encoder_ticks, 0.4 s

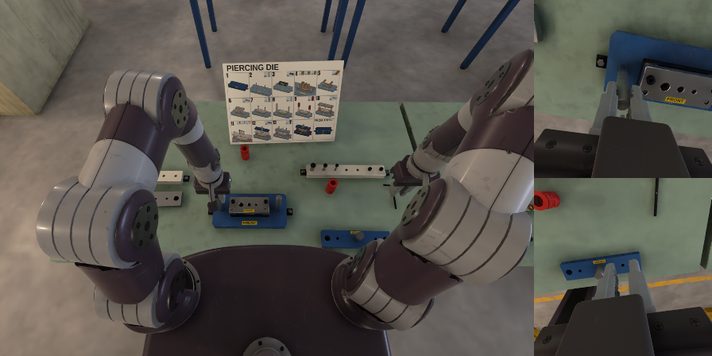R joints 34 16 36 105 0 22 -35, 333 -375 1057, 1 0 -100, 0 -100 0, 17. L joints -8 19 54 97 -1 11 9, 354 147 975, -1 1 -100, -2 -100 -1, 17. Torso joints 870. Base. Head -1 61. Camera 8 -2 1727, 48 -1 -88, -1 -100 0
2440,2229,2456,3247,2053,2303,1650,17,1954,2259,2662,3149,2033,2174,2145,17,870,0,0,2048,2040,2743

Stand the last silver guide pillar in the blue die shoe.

2440,2229,2456,3246,2052,2303,1650,17,1955,2260,2662,3148,2030,2174,2147,29,869,0,0,2048,2039,2743
